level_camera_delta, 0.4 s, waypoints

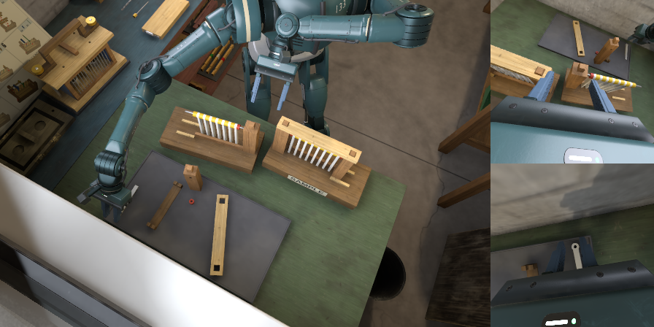R -397 1000 242, -21 86 -47, -90 1 43, 28. L 73 806 528, -25 66 -71, -95 -2 32, 68. Base. Camera 1907, 1 92 38, 100 -1 0

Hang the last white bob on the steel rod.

R499532500 L500500500500500500500 B500500500
